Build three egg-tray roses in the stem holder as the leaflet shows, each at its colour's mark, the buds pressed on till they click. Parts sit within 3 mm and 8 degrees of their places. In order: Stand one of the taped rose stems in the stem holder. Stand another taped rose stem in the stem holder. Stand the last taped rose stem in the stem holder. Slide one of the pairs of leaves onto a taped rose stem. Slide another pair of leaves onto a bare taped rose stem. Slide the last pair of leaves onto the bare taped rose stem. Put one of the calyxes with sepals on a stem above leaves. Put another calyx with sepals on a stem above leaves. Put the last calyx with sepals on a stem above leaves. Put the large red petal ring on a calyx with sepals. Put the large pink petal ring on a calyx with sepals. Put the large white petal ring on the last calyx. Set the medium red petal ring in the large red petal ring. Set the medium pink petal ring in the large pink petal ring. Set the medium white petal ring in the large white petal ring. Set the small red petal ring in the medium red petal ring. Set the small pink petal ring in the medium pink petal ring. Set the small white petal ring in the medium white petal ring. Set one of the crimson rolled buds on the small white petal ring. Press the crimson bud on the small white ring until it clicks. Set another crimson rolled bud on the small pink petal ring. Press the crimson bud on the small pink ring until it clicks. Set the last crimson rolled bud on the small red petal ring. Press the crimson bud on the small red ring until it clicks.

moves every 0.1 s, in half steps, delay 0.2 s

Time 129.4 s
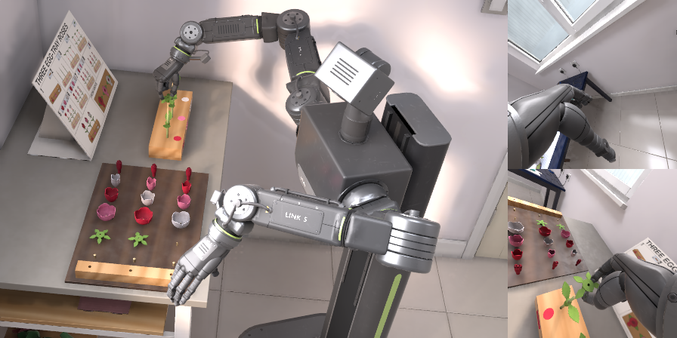C540 R465803678505599487419496441005t513528604i513552605m506537556r492535550l482534545e552746691 L496763470500600500580500560081t513510603i518411604m503410605r489410602l476412586e585710456

hold
hold
R502506500t501503499m499500501l500500501
R502516500
R504526499
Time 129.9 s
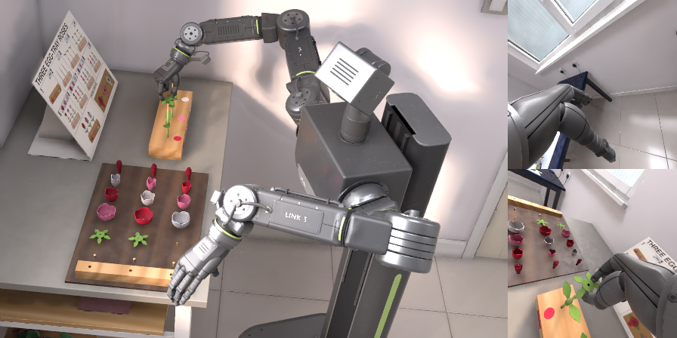C540 R465804678505599487419496441005t513527604i513552605m506537556r492535550l482534545e552746691 L496763470500600500580500560081t513510603i518411604m503410605r489410602l476412586e585710456

R504532499
R504536499
R504538499
R502532500
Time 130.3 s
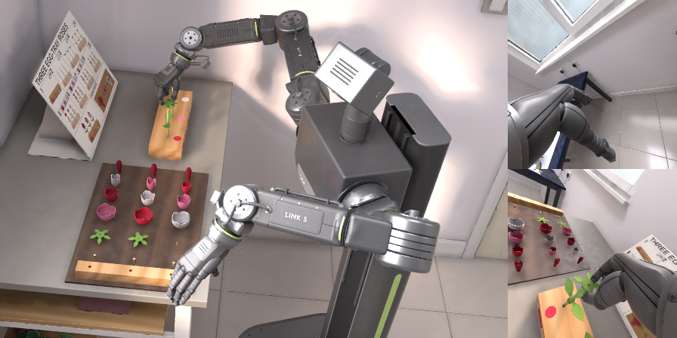C540 R465808678505599487419496441005t513527604i513552605m505537557r492535550l482534546e552747691 L496763470500600500580500560081t513510603i518411604m503410605r489410602l476412586e585710456

R502522500
hold
R504504499
hold
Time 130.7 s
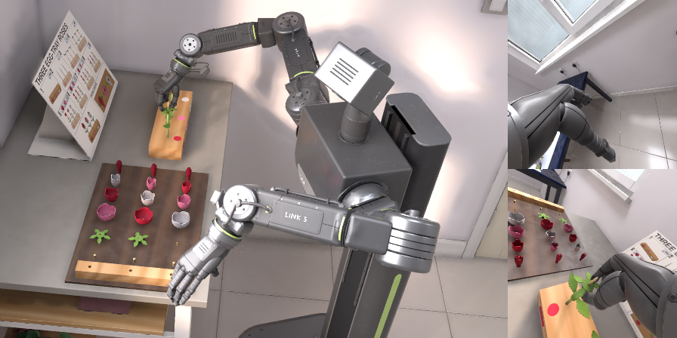C540 R465814678505599487419496441005t513527604i513552605m505537557r492535550l482534546e550748692 L496763470500600500580500560081t513510603i518411604m503410605r489410602l476412586e585710456

hold
hold
Rt500502500i500497500
Rt500501500i500499500
Rt500499500i500501500
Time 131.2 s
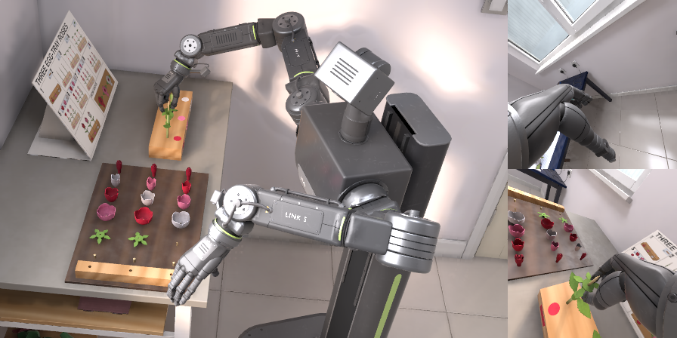C540 R465814678505599487419496441005t513527604i513552605m505537557r492535550l482534546e550749692 L496763470500600500580500560081t513510603i518411604m503410605r489410602l476412586e585710456

Rt500499500
Rt500498500i500502500
Rt500497500i500503500
Rt500493500i500507500m500500501r500500501l500500501
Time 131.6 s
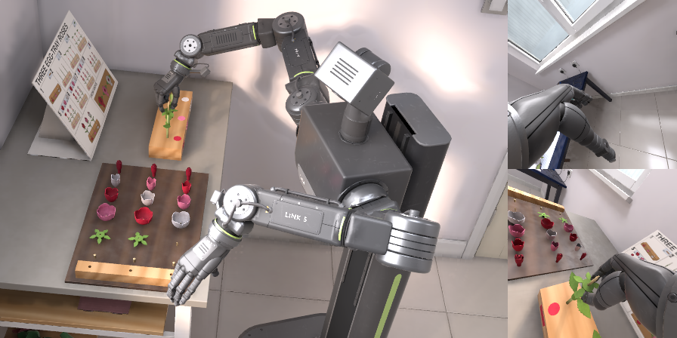C540 R465814678505599487419496441006t513526604i513553605m505537557r492535550l482534546e550749692 L496763470500600500580500560081t513510603i518411604m503410605r489410602l476412586e585710456

Rt500489500i500510500m500500502r500500502l500499502
Rt500489500
Rt500491500i500503500m500500502r500500502l501499502
R502492500t500498500m500499503l500500501
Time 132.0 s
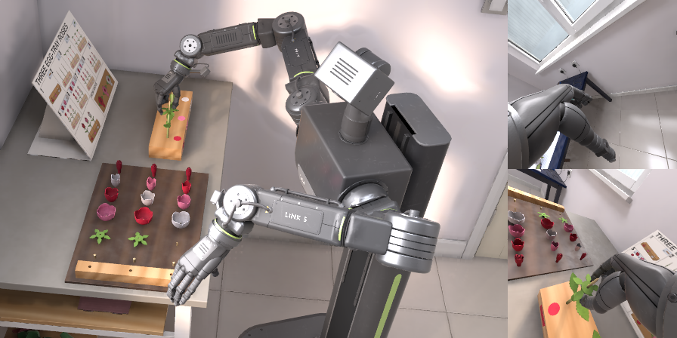C540 R465814678505599487419496441018t513519604i513561605m505537558r492535552l482533547e550749692 L496763470500600500580500560081t513510603i518411604m503410605r489410602l476412586e585710456

R502468500t500502500m500499503r500500502l500500501
R502440500l500500501
R502418500l500500501
R503410497r500499501
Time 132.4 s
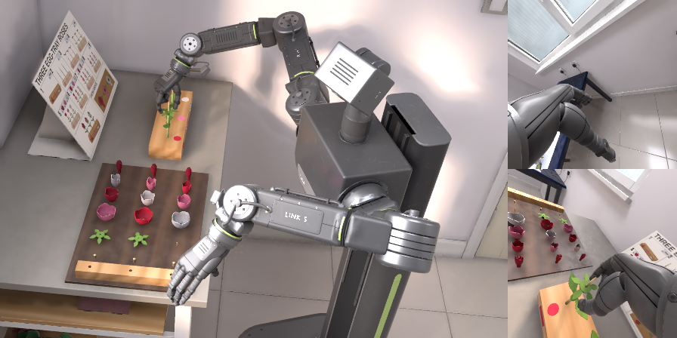C540 R465812678505599487419496441022t513515604i513563605m505536562r492535554l482533549e551748692 L496763471500600500580500560081t513510603i518411604m503410605r489410602l476412586e585710456

R504432499
hold
R502486500
hold
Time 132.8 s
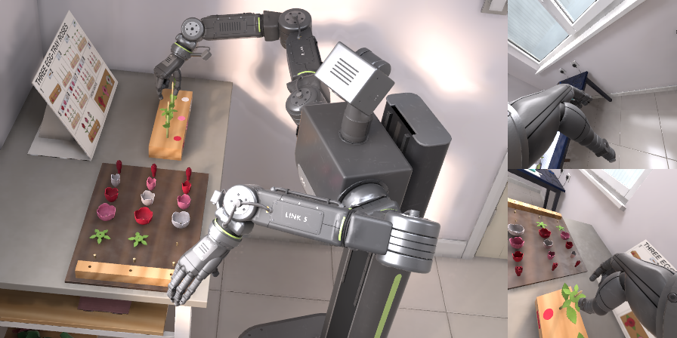C540 R466799678504599488419496441021t513516604i513563605m505536562r492534555l482533549e553745691 L496763470500600500580500560081t513510603i518411604m503410605r489410602l476412586e585710456

hold
hold
R500500469500498500500
R496502437502494501500
R493506399502492501500
